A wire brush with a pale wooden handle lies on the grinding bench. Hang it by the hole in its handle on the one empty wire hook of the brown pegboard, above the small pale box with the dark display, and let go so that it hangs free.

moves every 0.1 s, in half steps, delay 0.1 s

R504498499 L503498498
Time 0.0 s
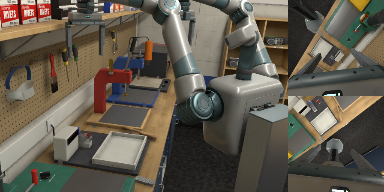C519 R549559605500600500583500556128e629514625 L444565545500600500417500444128e527514556

L507498493497500499500
L515496483496502498500
L527494462489504495500
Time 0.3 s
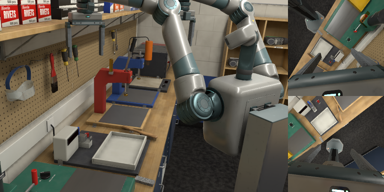C519 R549559605500600500583500556128e629514625 L444565544500600500417500444128e527514556

L542490440483506492500
L557486413474506486500e513496501
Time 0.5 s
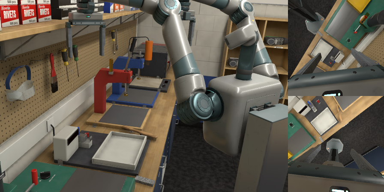C519 R549559605500600500583500556128e629514625 L446565541502600496416500445128e528514557

L575480389468506481500e516494499
L590470369462506473500e515494497
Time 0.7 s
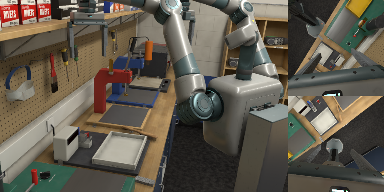C519 R549559605500600500583500556128e629514625 L449564536504600491416499446128e529513557

L602462358458504466500e512496499
L610450355456502460500e504498499
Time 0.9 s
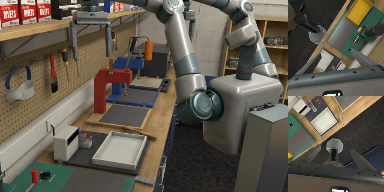C519 R549559605500600500583500556128e629514625 L458561524512597479414499448128e531512556

L615442359454496454500e497500499
L620430368454490449500e490502500
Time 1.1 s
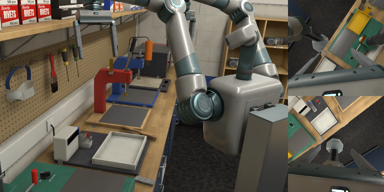C519 R549559605500600500583500556128e629514625 L464559515519593470414502449128e532512556

L627420380456482445500e483506500
L631414401459472443500e477508501
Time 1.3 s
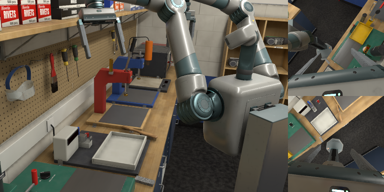C519 R549559605500600500583500556128e629514625 L476552501535583457416508446128e531511555

L634412426461464442500e471516510
L626422461468458449500e456542539
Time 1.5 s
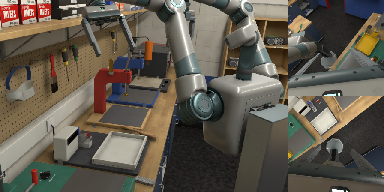C519 R549559605500600500583500556128e629514625 L486546493551572452423514438128e530512555

L612438494475458459500e433586579
L599454522480458470500e409624601
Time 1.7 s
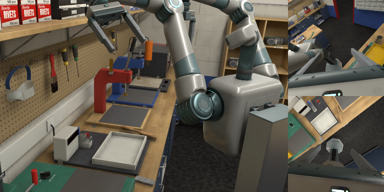C519 R549559605500600500583500556128e629514625 L494541490562562452430517431128e529513556

L589468546483458478500e394650604
L582484568485458488500e380674594
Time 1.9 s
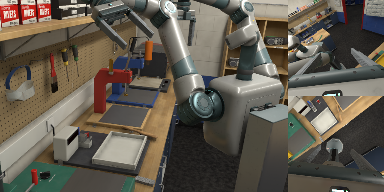C519 R550559605500600500583500556128e629514625 L502537490573553457440519422128e522521563

L578496583487458495500e365694572
L573508593488460501500e355706543
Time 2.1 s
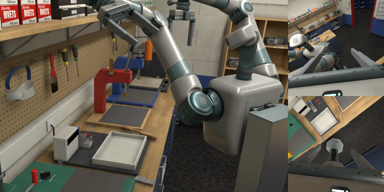C519 R549559605500600500583500556128e629514625 L510535497581548466453518413128e508541574

L566520605490462507500e342714506
L559528612491464511500e339706466
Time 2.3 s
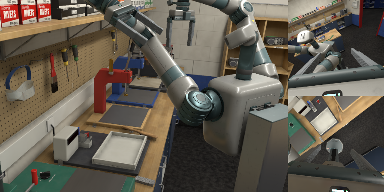C519 R549559605500600500583500556128e629514625 L516535504584547474463515408128e496557576

L551538622490466517500e337692424
L544548632487468521500e344668388
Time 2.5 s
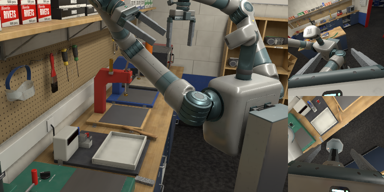C519 R549559605500600500583500556128e629514625 L519537511585549480470513405128e490565575

L538556641487470523500e362632369
L528566645485474527500e383592357
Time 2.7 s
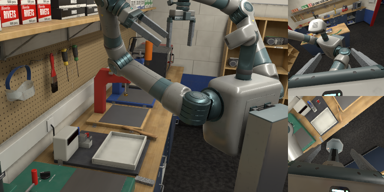C519 R549559605500600500583500556128e629514625 L524541524583555487480507402128e472583562

L518572647484478530500e405552357
L503576640480484531500e423512359
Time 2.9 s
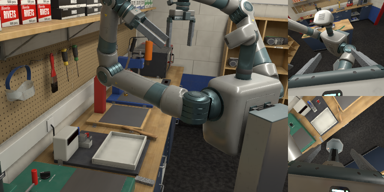C519 R549559605500600500583500556128e629514625 L526546535579561490486502401128e464588551

L491576629479488529500e442480372
L480572610477494527500e459458390
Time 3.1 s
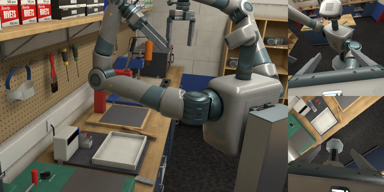C519 R549559605500600500583500556128e629514625 L527552547573567489490495401128e458587541

L472564591479498522500e473440403
L470558576479500519500e485426418
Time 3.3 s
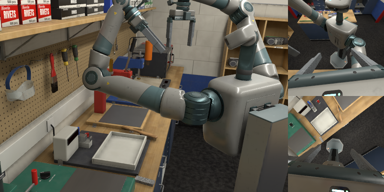C519 R549559605500600500583500556128e629514625 L525558556568572485491487401128e456583533

L468554567480502516500e496414430
L466552560480504516500e507408442
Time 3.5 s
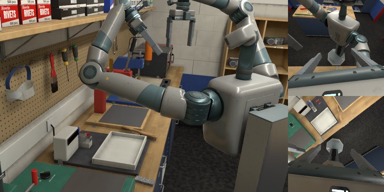C519 R549559605500600500583500556128e629514625 L523562561565573481491482402128e455580530

L465550555480504513500e516404460
L464548551479504512500e526400470
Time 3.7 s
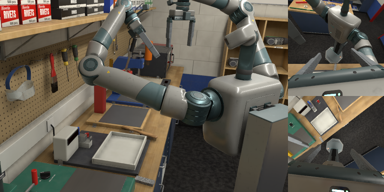C519 R549559605500600500583500556128e629514625 L520566566561575475490476403128e456572525

L465548548478504510500e534398486
L462552550477502509500e544400504
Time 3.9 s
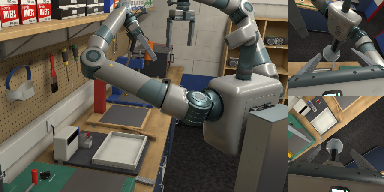C519 R549559605500600500583500556128e629514625 L517570570558575469489469405128e457565522

L459560554476502507500e551406526
L459566557475500505500e560412546
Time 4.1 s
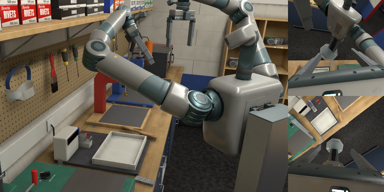C519 R549559605500600500583500556128e629514625 L513575575556573462489461409128e463553523

L460578566475494502500e554442569
L462594579473486499500e536494589
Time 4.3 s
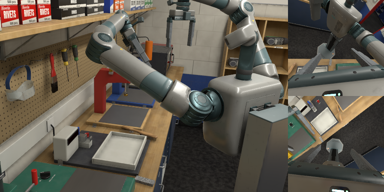C519 R549559605500600500583500556128e629514625 L511580579555571457488456411128e465549525

L472612591476472492500e511546591
L488624600480458485500e491578576
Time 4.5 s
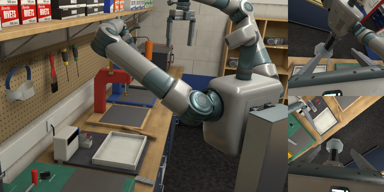C519 R549559605500600500583500556128e629514625 L507586585557568454491449414128e469546531

L506628602488444479500e477588547
L519622599494434477500
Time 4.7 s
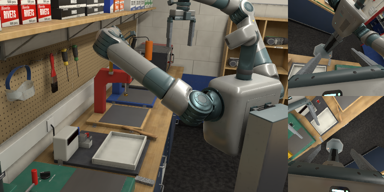C519 R549559605500600500583500556128e629514625 L506596593564563455497444417128e468552538

R504498495 L528614595499428477500
L533604591501424477500
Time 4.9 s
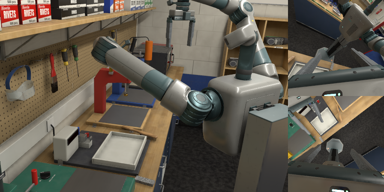C519 R549559605500600500583500556128e629514625 L507609603577556468510441420128e464562539

L535596587505422479500
L533590588505420482500
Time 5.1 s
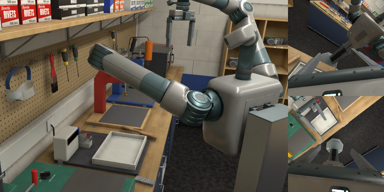C519 R549559605500600500583500556128e629514625 L509618610585551485522440423128e461568535

L531586585506420484500
L528584585505420487500
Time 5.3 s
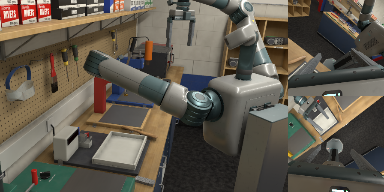C519 R549559605500600500583500556128e629514625 L511623615588548500532440427128e459571533

L527582583507420488500
L523582581504418492500
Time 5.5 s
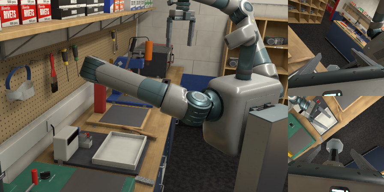C519 R549559605500600500583500556128e629514625 L514632624587543524548439437128e455578525

L522582579502418496500
L517580578499418498500
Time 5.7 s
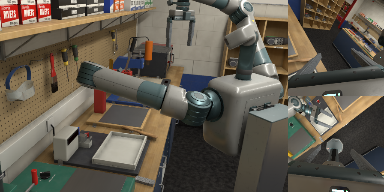C519 R549559605500600500583500556128e629514625 L516638629582542538557439445128e454580523

L513580576497420502500
L506580573492420506500
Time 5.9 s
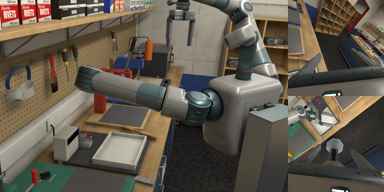C519 R549559605500600500583500556128e629514625 L517644636572541556567439458128e453583521

L504580570485422510500e518502570
L498578564478424515500e533482598
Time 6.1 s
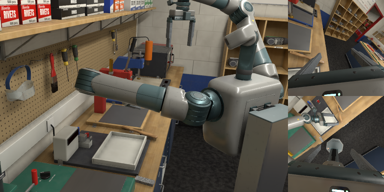C519 R549559605500600500583500556128e629514625 L517651642558543569575439475128e453585523

L494578559472426519500e552458627
L488574554466430521500
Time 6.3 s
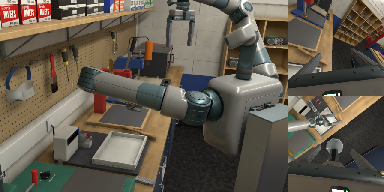C519 R549559605500600500583500556128e629514625 L517659649537550578581441500128e456583534

L485568549460434523500e596426660
L480560545455438523500e607434654
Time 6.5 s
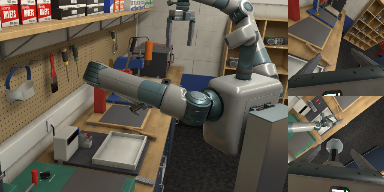C519 R549559605500600500583500556128e629514625 L517664652523557579582445516128e459581540

L479556541450440522500e610456645
L483554536447444519500e605484630
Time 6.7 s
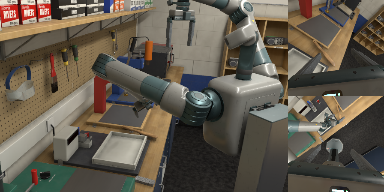C519 R549559605500600500583500556128e629514625 L515670656506567574581453536128e467575553

L490546531447448514500e596514616
L495542528446454510500e582540599
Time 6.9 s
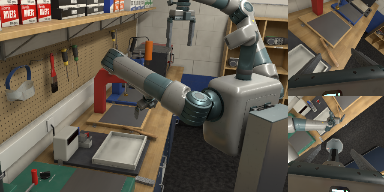C519 R549559605500600500583500556128e629514625 L512674660491577564576464555128e476572563

L501536523450460505500
L505532518455466501500
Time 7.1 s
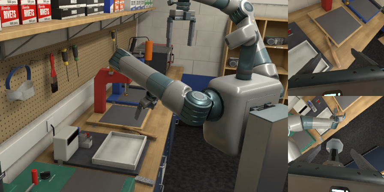C519 R550559605500600500583500556128e629514625 L511678663480584550568476569128e483574572

L507524514463472499500
L506518513469478497500
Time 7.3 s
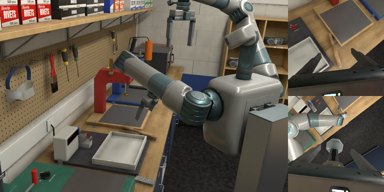C519 R549559605500600500583500556128e629514625 L511682665474591532559489580128e492579581

L507514510476482497500
L504510507483488497500
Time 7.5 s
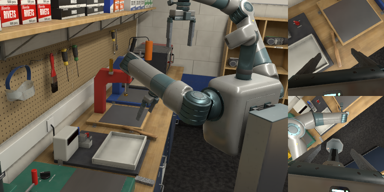C519 R550559605500600500583500556128e629514625 L512683666473594522554495584128e496582584

L504506502490492500500
hold
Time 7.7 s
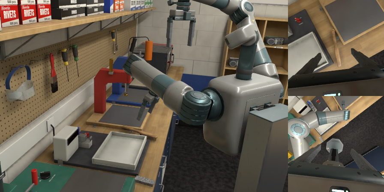C519 R550559605500600500583500556128e629514625 L512684667473595518551498586128e497583586

hold
hold
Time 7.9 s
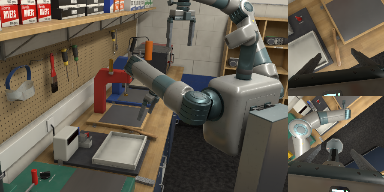C519 R550559605500600500583500556128e629514625 L512685667473595515550500587128e498584587

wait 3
L501496497
L499494496
hold
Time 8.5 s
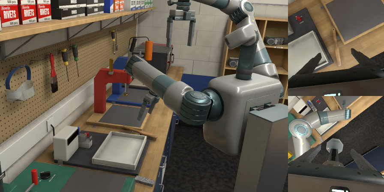C519 R550559605500600500583500556128e629514625 L512685667473595515550500587128e498584587

L501496497
hold
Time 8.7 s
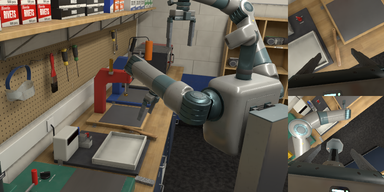C519 R550559605500600500583500556128e629514625 L512684667473595515550500587128e498583586

hold
L497506499500500500469
L492516503500500500460
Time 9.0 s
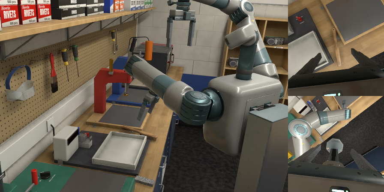C519 R550559605500600500583500556128e629514625 L512684667473595515550500587128e498584587

L482532510500500500460
L470548516500498500460
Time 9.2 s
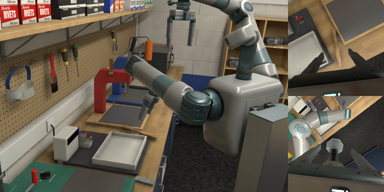C519 R550559605500600500583500556128e629514625 L512685667473595515550500587089e498584587

L460564523500498500462e511562512
L455572526e516572516
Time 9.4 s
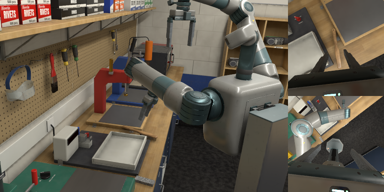C519 R550559605500600500583500556128e629514625 L510689669473595515550500587051e498588587

L456574525502498499500e515570514
L461568521e516572513
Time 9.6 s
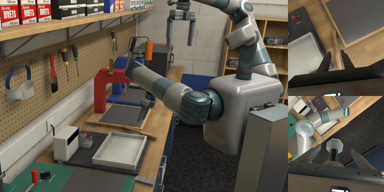C519 R549559605500600500583500556128e629514625 L505696672473595514549501587042e500595589

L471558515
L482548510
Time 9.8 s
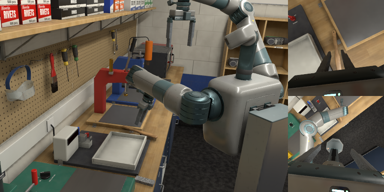C519 R549559605500600500583500556128e629514625 L502702674474595514548500588042e501600589

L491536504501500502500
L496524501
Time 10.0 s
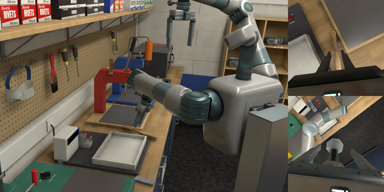C519 R550559605500600500583500556128e629514625 L500705674474595515548500588042e501602590

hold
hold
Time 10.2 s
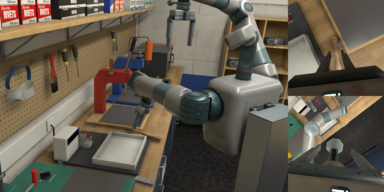C519 R550559605500600500583500556128e629514625 L500708675473595515548500588042e502605590

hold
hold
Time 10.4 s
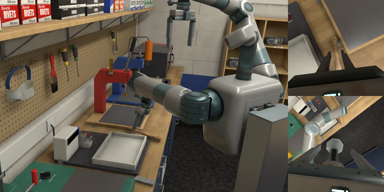C519 R550559605500600500583500556128e629514625 L500708675473595515548500588042e502605590

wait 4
L512500492
L522504485
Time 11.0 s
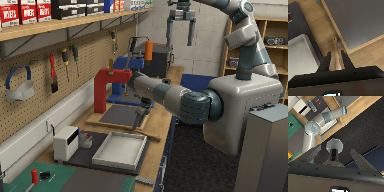C519 R550559605500600500583500556128e629514625 L500709675473595515548500588042e502605590

L531512481500502500500
L534520479500502500497
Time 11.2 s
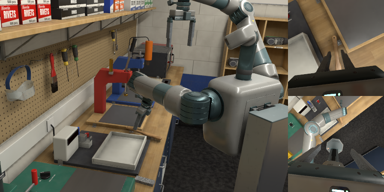C519 R550559605500600500583500556128e629514625 L502709673473595515548500587042e502605590

L529524483
L523526487500502500495
